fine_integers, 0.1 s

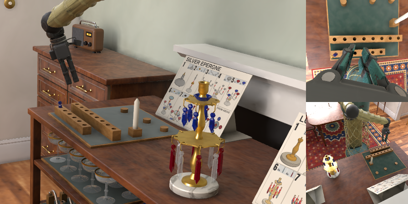R 611 159 191, 32 -10 -94, -28 -96 1, 22. Base. Camera -111 -1728 657, 49 83 -26, 87 -49 7
61060,15877,19094,30083,-4304,5236,2200,0,0,0

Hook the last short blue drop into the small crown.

59391,20550,17691,30651,-1973,5398,2200,-4,-4,-1
